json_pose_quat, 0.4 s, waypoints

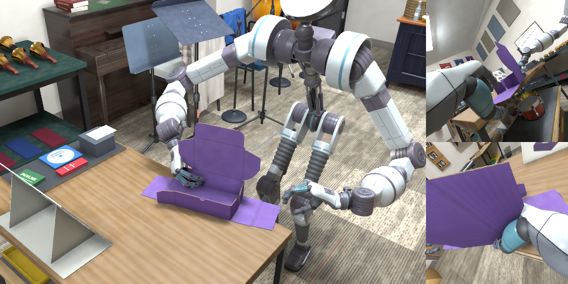R 645 -116 837, -32 79 -52, 94 17 -30, 0, tips 16 45 153, 29 58 152, 6 68 153. L 543 248 835, 45 -64 -62, -36 51 -78, 58, tips 21 -19 153, 30 -97 155, 6 -97 155. Base. Camera 1692 750 1841, -68 -52 -52, -62 78 2
{"right": {"position": [0.645, -0.116, 0.837], "rotation": [0.448, -0.613, -0.621, -0.197], "gripper": 0.000, "thumb": [0.016, 0.045, 0.153], "index": [0.029, 0.058, 0.152], "middle": [0.006, 0.068, 0.153]}, "left": {"position": [0.543, 0.248, 0.835], "rotation": [0.131, -0.275, 0.858, -0.413], "gripper": 0.058, "thumb": [0.021, -0.019, 0.153], "index": [0.030, -0.097, 0.155], "middle": [0.006, -0.097, 0.155]}, "base": [0.000, 0.000, 0.000]}

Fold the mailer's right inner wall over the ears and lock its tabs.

{"right": {"position": [0.643, -0.113, 0.828], "rotation": [0.447, -0.610, -0.624, -0.196], "thumb": [0.024, 0.073, 0.143], "index": [0.029, 0.048, 0.147], "middle": [0.006, 0.063, 0.151]}, "left": {"position": [0.516, 0.250, 0.817], "rotation": [0.169, -0.279, 0.812, -0.484], "thumb": [0.021, -0.019, 0.154], "index": [0.030, -0.097, 0.154]}}
